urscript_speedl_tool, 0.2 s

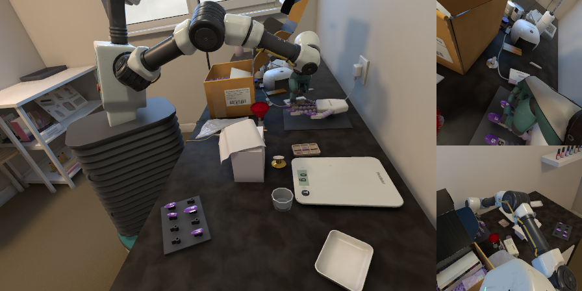R 223 392 823, -15 97 -19, 21 22 95, 2, tips 18 33 108, 19 55 108, 6 43 72, -10 41 64, -21 40 58. Base. Camera 1195, -9 55 83, 99 16 0

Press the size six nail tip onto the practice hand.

speedl(in_tool([-0.002, -0.002, 0.000, 0.00, 0.00, 0.00]), a=5)
rq_move(255)
set_thumb([0.000, 0.000, 0.000])
set_index([0.000, 0.000, 0.000])
set_middle([0.000, 0.000, 0.000])
set_ring([0.000, 0.000, 0.000])
set_little([0.000, 0.000, 0.000])
set_base([0.000, 0.000, 0.00])
